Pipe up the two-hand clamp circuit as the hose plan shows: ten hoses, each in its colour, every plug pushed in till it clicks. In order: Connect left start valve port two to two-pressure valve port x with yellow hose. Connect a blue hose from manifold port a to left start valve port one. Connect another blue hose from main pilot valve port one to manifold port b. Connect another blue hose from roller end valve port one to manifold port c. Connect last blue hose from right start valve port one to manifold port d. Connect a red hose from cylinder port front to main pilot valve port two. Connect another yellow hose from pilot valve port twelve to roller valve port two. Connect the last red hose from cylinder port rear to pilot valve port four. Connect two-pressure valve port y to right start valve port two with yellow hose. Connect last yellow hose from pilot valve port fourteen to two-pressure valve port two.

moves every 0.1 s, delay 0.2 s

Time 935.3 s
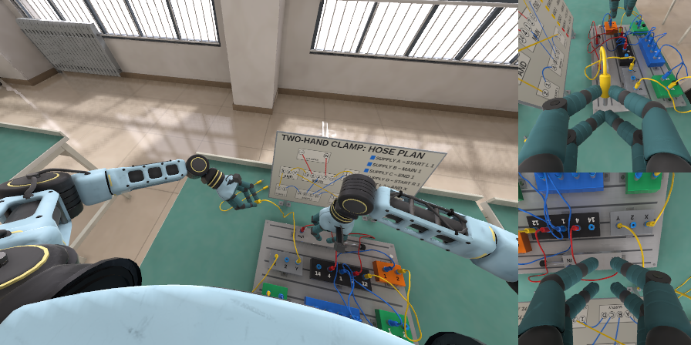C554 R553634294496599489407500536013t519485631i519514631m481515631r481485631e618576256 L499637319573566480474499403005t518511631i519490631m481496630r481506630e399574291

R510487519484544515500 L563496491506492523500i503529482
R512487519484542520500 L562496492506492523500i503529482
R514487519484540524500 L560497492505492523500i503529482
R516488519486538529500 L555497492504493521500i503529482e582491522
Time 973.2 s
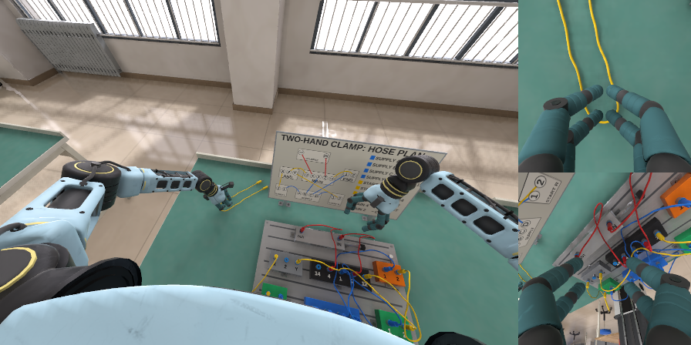C554 R581635310475595481557499418051t519466631i519534631m481534631r481466631e620577250 L462688343528595509534499406003t519509631i519490631m481491631r481509631e413581298

hold
hold
hold
hold
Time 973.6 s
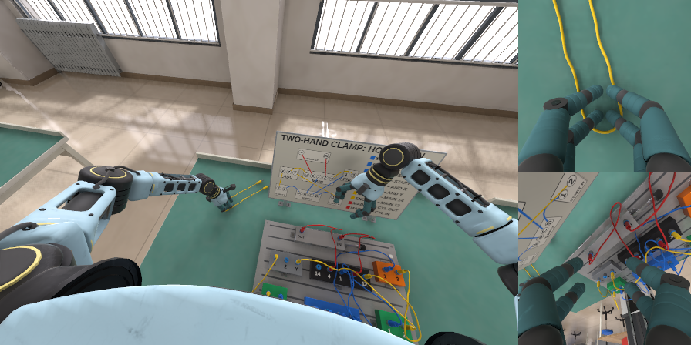C554 R577635316475595482557499418051t519466631i519534631m481534631r481466631e618578254 L463692344528596510534499406003t519509631i519490631m481491631r481509631e415583298

hold
R501500499
Lm500499501
hold
R500500500 Lr500501501
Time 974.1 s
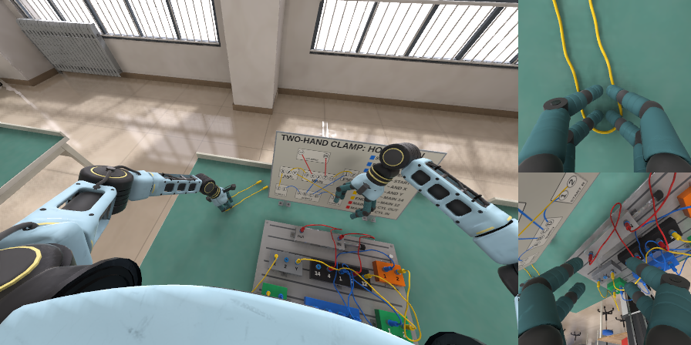C554 R577635316475595482557500418051t519466631i519534631m481534631r481466631e618578254 L463692344528596510534500406003t519509631i519490631m481491631r481509631e415583298

hold
hold
L496501492
L491501484
L483501472e481491494
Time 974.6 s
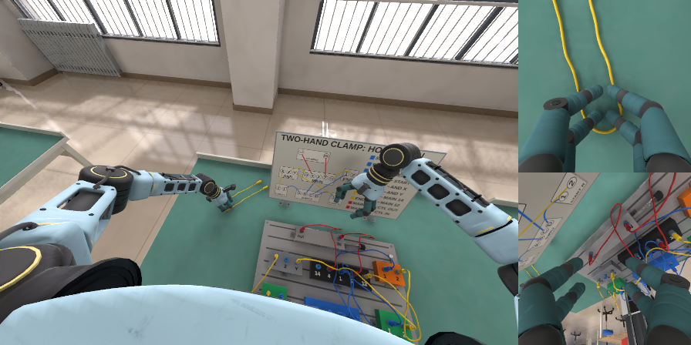C554 R578635316475595482557500418051t519466631i519534631m481534631r481466631e618578254 L463692344528596510534500406003t519509631i519490631m481491631r481509631e415583298

R499499498 L477501463
L474501457
L474501454r500502501
L478501452
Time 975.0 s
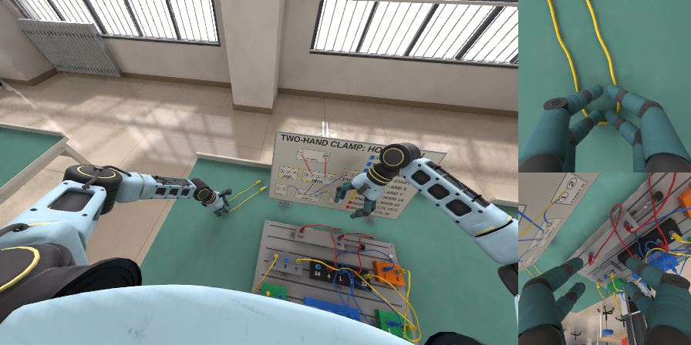C554 R577635316475595482557500418051t519466631i519534631m481534631r481466631e618578254 L456692333528596510534500406003t519509631i519490631m481490631r481509631e406579295

L482501450
L486502448m500499500
L488502447
L489501447r500503500
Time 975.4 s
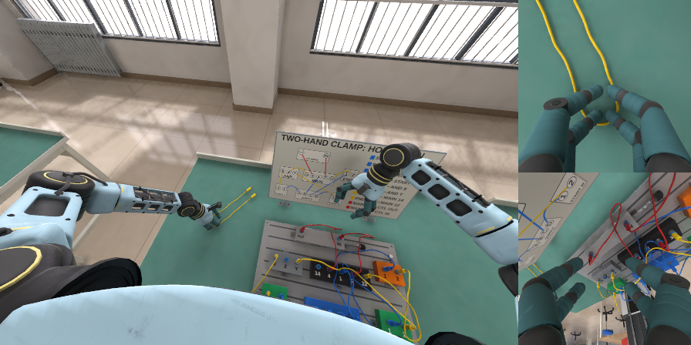C554 R578635316475595482557500418051t519466631i519534631m481534631r481466631e618578254 L449692317528596510534500406003t519509631i519490631m481490631r481509631e397577286

L489501448
L489501449
L490501451
L492501459
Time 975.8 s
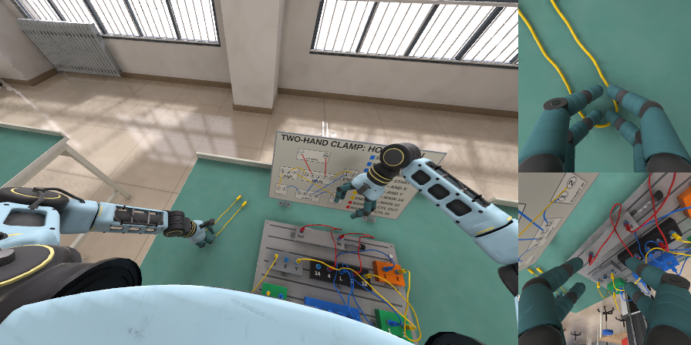C554 R578635316475595482557500418051t519466631i519534631m481534631r481466631e618578254 L446692301527596510534500406003t519509631i519490631m481490631r481510631e390577276

L494501469m500501501r500501501
L496501481
Lm500501500
hold
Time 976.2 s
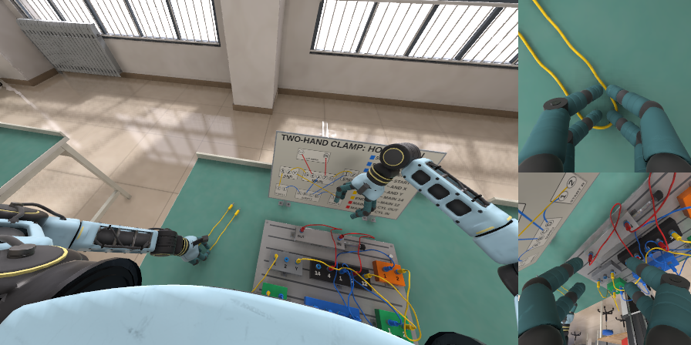C554 R578635317475595482557500418051t519466631i519534631m481534631r481466631e618578255 L443692288528596510534500406003t519509631i519490631m481490631r481511631e386576271

Lr500500501
Lr500500501
hold
R499499499501498501500 Lr500501500
R496497499504491502500
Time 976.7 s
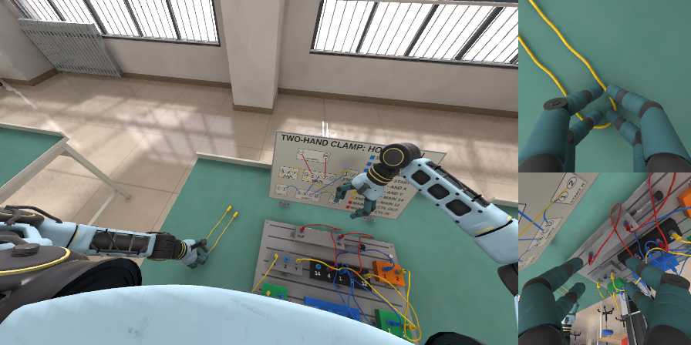C554 R578635317475595482557500418051t519466631i519534631m481534631r481466631e618578254 L443692286528596510534500406003t519509631i519490631m481490631r481509631e386576270

R493495500509481504500
R489492499514470505500e500504495
R487489499518460507500e500507493
R485486498522452507500e499509491
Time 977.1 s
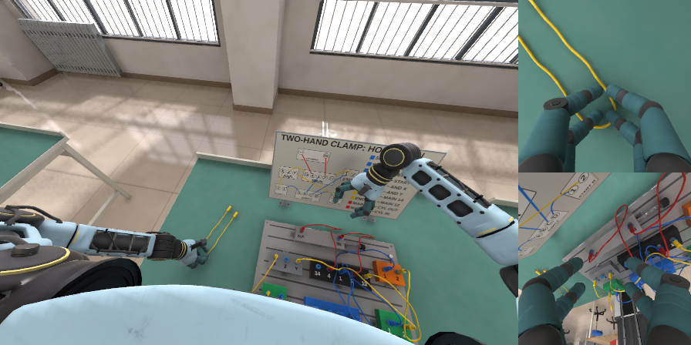C554 R576633317474595486572510432051t519466631i519534631m481534631r481466631e618579253 L443692286528596510534500406003t519509631i519490631m481491631r481510631e386576270

R485483499525445506500e500508490
R485481499528441504500e500508489
R486480498529440502500e500508489
R487479498529442500500e500508488
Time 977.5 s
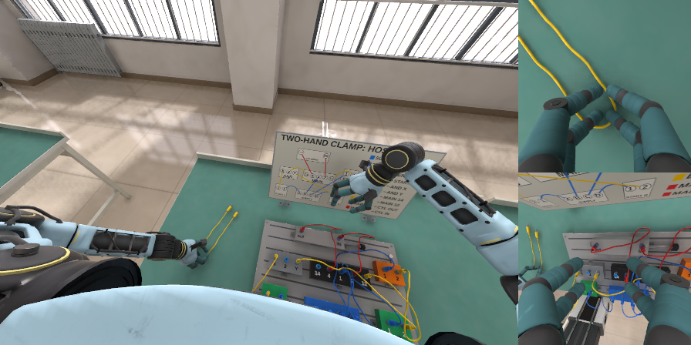C554 R570628317472596497596528496051t519466631i519534631m481534631r481466631e618581250 L443692287528596510534500406003t519509631i519490631m481491631r481510631e386576270

R489479497527445498500e500507489
R491481498525451496500e500506490 Lm500499501
R493484497521459496500e500505491 Lr500501501
R495488498516469496500e500503493
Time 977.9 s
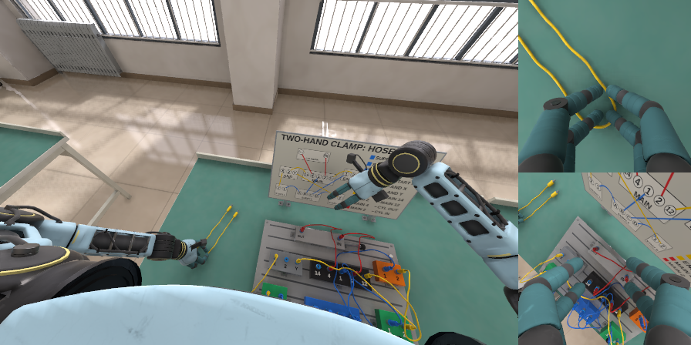C554 R566620317471595511574515566051t519466631i519534631m481534631r481466631e619584245 L443692287528596510534500406003t519509631i519490631m481491631r481510631e386576270

R497492498511479497500e499502496
R499495499506489498500
hold
hold
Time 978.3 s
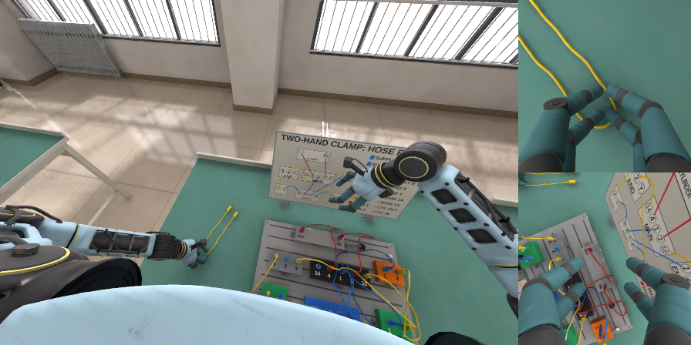C554 R565617317470594517550500586051t519466631i519534631m481534631r481466631e619585243 L443692287528596510534500406003t519509631i519490631m481491631r481509631e386576270

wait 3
R499500498
Lm500498501
R499499499
R499499499
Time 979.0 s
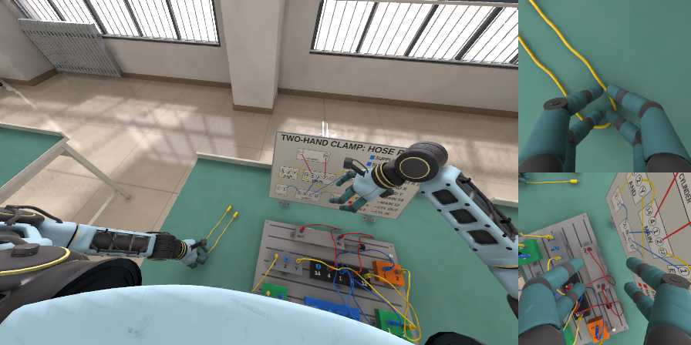C554 R565617316470594517550500587051t519466631i519534631m481534631r481466631e619585243 L443692287528596510534500406003t519509631i519490631m481491631r481509631e386576270

hold
Lr500502500
Rt500503500i500498500m500498500r500502500
R494496500501499501500t500512500i500488500m500488500r500512500 L500495499
R485492501502499504500t500512500 L500487499t500503500i500498500m500495500r500504500
R470485502504498507500t500513500i500488500m500488500r500512500 L503474502500505501500t500510500i500490501m500489500r500509500
R457479503506498511500t500506500i500488500m500488500r500512500 L507464506500512503500t500509500i500491500m500491499
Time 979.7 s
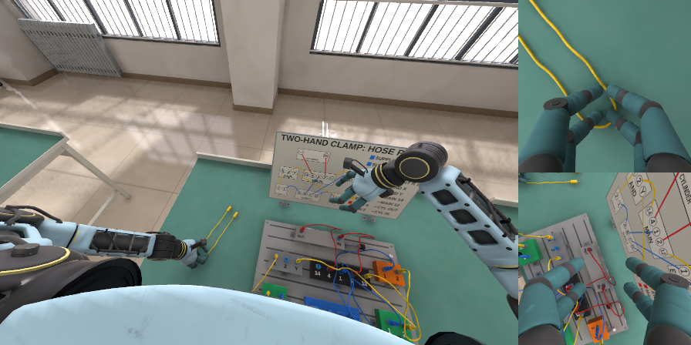C554 R564616317469594518549500587040t519473632i519529631m481529631r481471631e618585244 L443691286528596510534500406003t519510631i519490631m481490632r481511631e386575270

R444473505508497515500t500506500i500495500m500495500r500505500 L514464512500523505500m500494500r500506500e499481513
R436468507509496517500i500495500m500495500r500505500 L520471518499534508500e507491522
R434467507510496518500t500506498i500494498m500493498r500507498 L524480523499542509500e515500531
R438469506509496517500t500501500i500499500m500498500r500502500 L525486525500546509500
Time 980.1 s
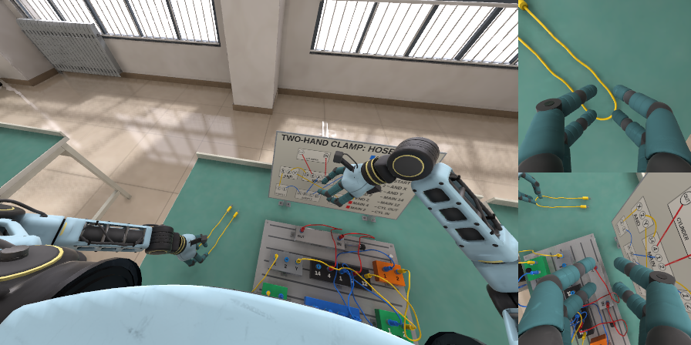C554 R544607319454585524546500589018t519483631i519518631m481518631r481482631e613590250 L447679291523597504510501401021t519519631i519482631m481481631r481519631e385569274

R450475504507497515500i500499500m500499500r500501500 L525491527502547508500
R463481502505497511500 L525493527503547507500
R478489500504498507500 L524495527504546507500
R490495499 L523496528504546506500e531503533
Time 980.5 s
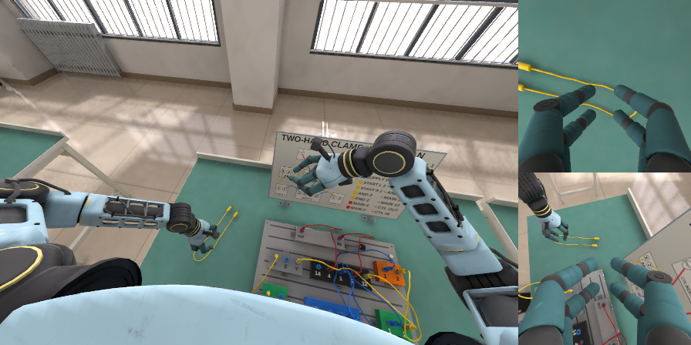C554 R526598320440574528543500590014t519485631i519515631m481515631r481485631e605595256 L454675299514599495461501408021t519519631i519481631m481481631r481519631e393571285

R498498499501500502500 L523498530505546504500e532501531
L522499532504547503500e532499528
L522501534504547502500e532499525
L522503536503547501500
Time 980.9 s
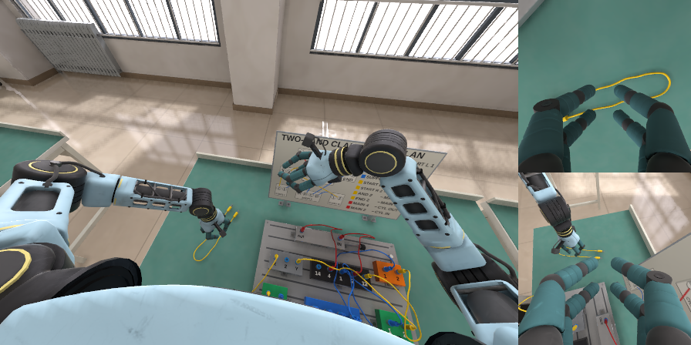C554 R522596321436571529542500591015t519485631i519515631m481515631r481485631e603595257 L463674311503600495413500451021t519519631i519481631m481481631r481519631e404572296

L522505537503547500500
L522507538503547500500
L521510537503544500500
L519514535502539499500
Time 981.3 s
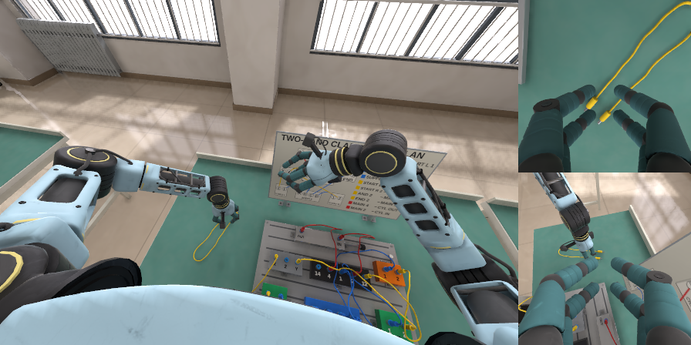C554 R522596320436571529542500591015t519485631i519515631m481515631r481485631e603595257 L471676325500600497400500508021t519519631i519481631m481481631r481519631e416573304

L515518527502529499500
L510520518502519499500
L505516508502510499500
hold
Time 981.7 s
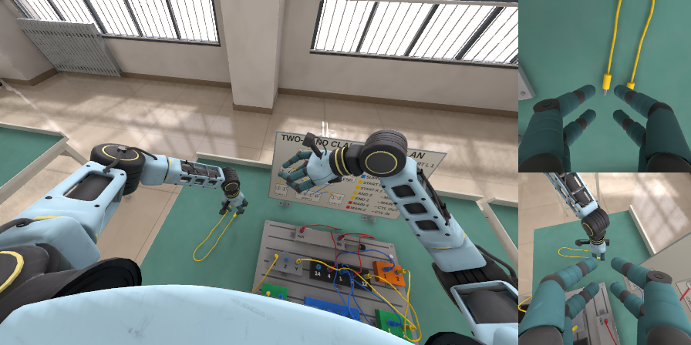C554 R522596320436571529542500591015t519485631i519515631m481515631r481485631e603595257 L476681335500600498410501544021t519519631i519481631m481481631r481519631e426577306

hold
L499500499501500500500
hold
hold
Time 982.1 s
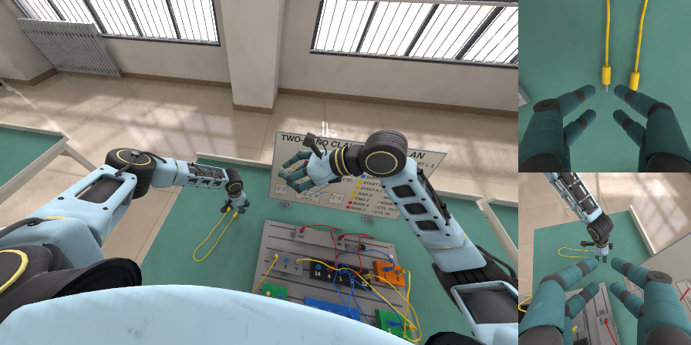C554 R522596320436571529542500591015t519485631i519515631m481515631r481485631e603595257 L477685337501600500413501550021t519519631i519481631m481481631r481519631e428578306

L500505499
L499513498e509507499
L499519498
L499519498
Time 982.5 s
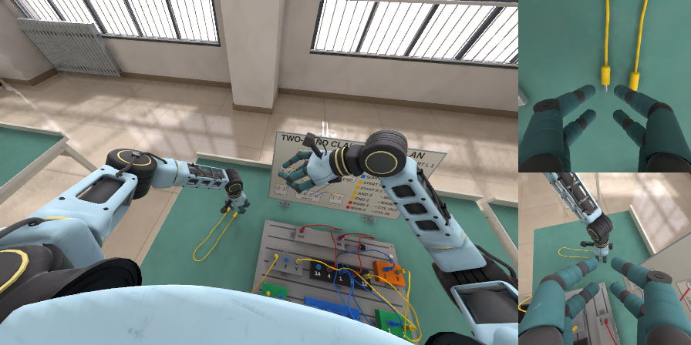C554 R522596320436571529542500591015t519485631i519515631m481515631r481485631e603595257 L476688337501600500413501549021t519519631i519481631m481481631r481519631e429580306

L500516498
L499514498t500497500i500502501m500503500r500497500
L499509498t500495500i500504501m500506500r500495500
Lt500495500i500505500r500495500
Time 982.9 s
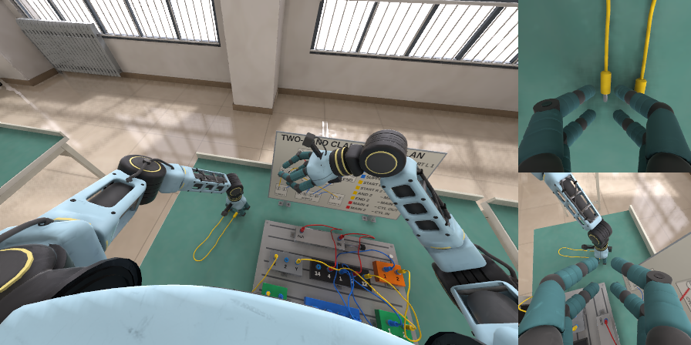C554 R522596320436571529542500591015t519485631i519515631m481515631r481485631e603595257 L476693336501600500413501549021t519518631i519481631m481481631r481519631e432584305

Lt500495500i500506500m500506500r500495500
Lt500495500i500506500m500506500r500495500
Lt500495500i500505500m500506500r500495500
Lt500500499i500501500m500506500r500495500
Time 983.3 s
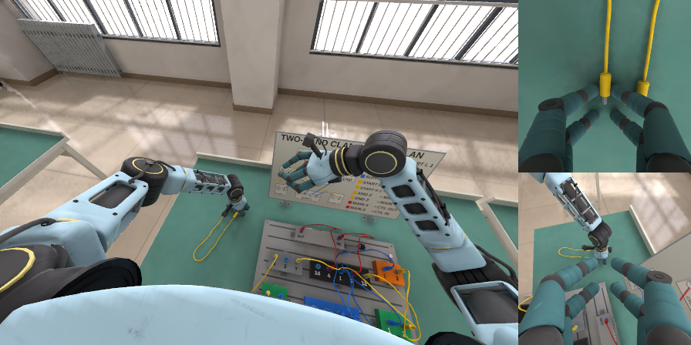C554 R522596321436571529542500591015t519485631i519515631m481515631r481485631e603595257 L476694337501600500413501550010t519513631i519487631m481488631r481513631e433584305

L499504499t500501500m500506500r500495500
Lm500505500r500495500
Lm500504500r500495500
Lt500495498i500508497m500507497r500494497
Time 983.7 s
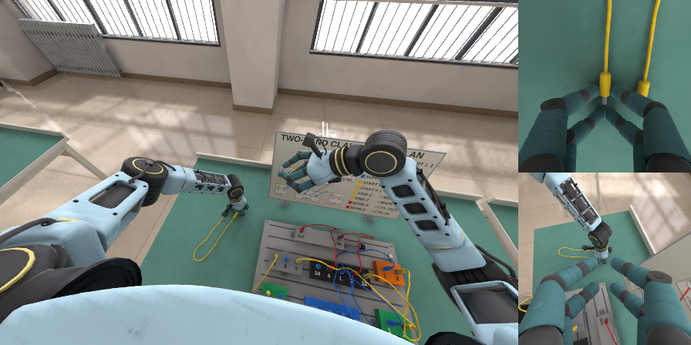C554 R522596321436571529542500591015t519485631i519515631m481515631r481485631e603595257 L476694337501600500413501550010t519513631i519487631m481493631r481508631e433584305

Lt500488494i500519491m500517490r500484491
Lt500482491i500528485m500526484r500475484
L498496500t500482491i500527485m500526483r500475484
L498486500t500483492m500525484
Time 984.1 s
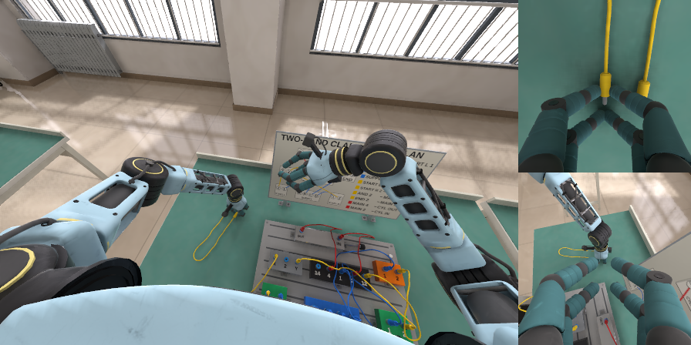C554 R522596321436571529542500591015t519485631i519515631m481515631r481485631e603595257 L476694337501600500413501549006t519511630i519489630m481495630r481506630e433584305

L499472501500497500500
L499459501499493501500
R495504500501501500500 L497451504497481501500e482472508
R490510503501503501500 L495447509496468501500e483471507
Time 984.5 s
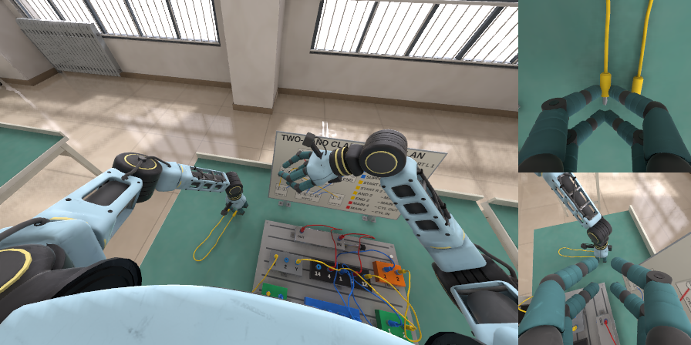C554 R522596320436571529542500591015t519485631i519515631m481515631r481485631e603595256 L476686337500600500411500546005t519511630i519490630m481495630r481505630e428579306

R480520508502505503500 L493450514495457501500
R470530513503508505500 L492455517495452501500
R460540518504510507500 L491460520494450500500
R453547520505512508500 L490462522492450499500
